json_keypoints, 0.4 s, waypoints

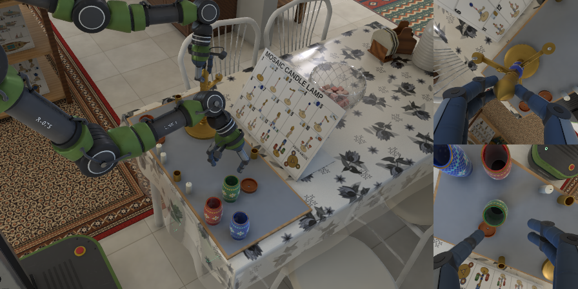R 633 -240 917, 0 1 -100, -56 83 1, 67, tips 0 -42 146, 12 42 147, -12 42 147. L 734 71 1027, 22 17 -96, -74 -61 -28, 23, tips 0 20 145, 12 -20 146, -12 -19 146. Base. Camera 117 -923 1892, 39 57 -72, 84 -54 3
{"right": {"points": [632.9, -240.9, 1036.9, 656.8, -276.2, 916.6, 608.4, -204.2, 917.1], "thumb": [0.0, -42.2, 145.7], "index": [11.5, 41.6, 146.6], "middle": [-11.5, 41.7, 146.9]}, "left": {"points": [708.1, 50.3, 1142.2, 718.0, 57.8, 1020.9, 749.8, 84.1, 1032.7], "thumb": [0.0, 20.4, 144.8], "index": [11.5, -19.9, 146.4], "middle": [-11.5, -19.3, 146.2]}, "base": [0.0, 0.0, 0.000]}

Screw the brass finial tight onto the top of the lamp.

{"right": {"points": [633.3, -241.0, 1036.7, 657.4, -276.6, 916.4, 608.6, -204.1, 916.9], "thumb": [0.0, -42.5, 145.7], "index": [11.5, 41.5, 146.5], "middle": [-11.5, 42.2, 146.9]}, "left": {"points": [702.7, 83.2, 1142.9, 720.4, 77.4, 1023.5, 746.4, 69.3, 1031.1], "thumb": [0.0, 9.1, 141.3], "index": [11.5, -9.5, 143.5], "middle": [-11.5, -10.6, 143.6]}, "base": [-0.1, 0.0, 0.000]}
